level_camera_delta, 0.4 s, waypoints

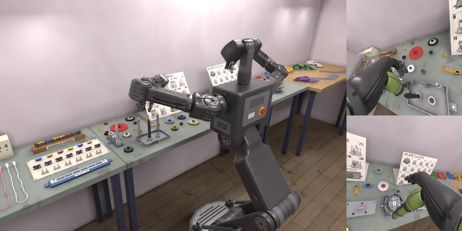R 405 446 1759, -18 98 -2, -14 0 99, 96, tips 15 -12 123, 21 106 124, 4 106 125, -13 107 122, -28 104 102. L -168 581 1347, -3 100 2, 96 3 -29, 27, tips 15 -26 124, 24 -68 125, 6 -68 125, -10 -40 66, -21 -39 59. Base. Camera 769, 0 42 91, 100 1 0

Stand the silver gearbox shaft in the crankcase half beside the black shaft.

R499500500 L369495423499458497510t500505500i500495500m500495500r500500500l501500500 B500500500
